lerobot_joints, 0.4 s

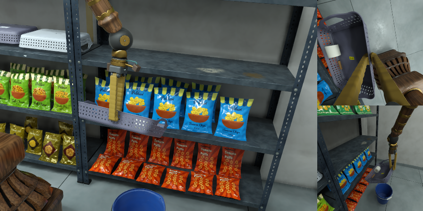R joints 61 20 128 -11 38 -133, 276 -534 820, -15 3 -99, -98 15 15, 2. Camera -716 -915 1365, 89 17 -42, 22 -97 6
{"j1.pos": 60.8, "j2.pos": 20.3, "j3.pos": 127.5, "j4.pos": -10.9, "j5.pos": 38.3, "j6.pos": -132.8, "grip.pos": 1}

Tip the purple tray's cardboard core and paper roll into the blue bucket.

{"j1.pos": 62.1, "j2.pos": 30.0, "j3.pos": 126.8, "j4.pos": -22.2, "j5.pos": 36.8, "j6.pos": -120.6, "grip.pos": 0}
